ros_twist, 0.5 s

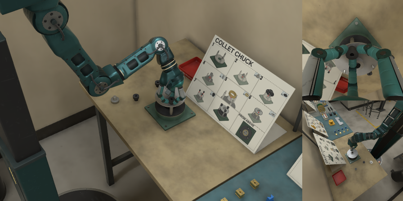R 473 -99 969, 0 0 -100, -23 97 0, 21, tips 0 -20 152, 16 9 152, -16 9 152. Base. Camera -266 -998 2101, 41 58 -70, 81 -59 -1

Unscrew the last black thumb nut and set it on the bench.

twist: {linear: {x: -0.001, y: 0.001, z: 0.002}, angular: {x: 0.00, y: 0.00, z: 1.64}}
gripper: {position: 0.006}
thumb: {thumb_x: 0.000, thumb_y: 0.000, thumb_z: 0.000}
index: {index_x: 0.000, index_y: 0.000, index_z: 0.000}
middle: {middle_x: 0.000, middle_y: 0.000, middle_z: 0.000}
cmd_vel: {linear: {x: 0.000, y: 0.000}, angular: {z: 0.000}}
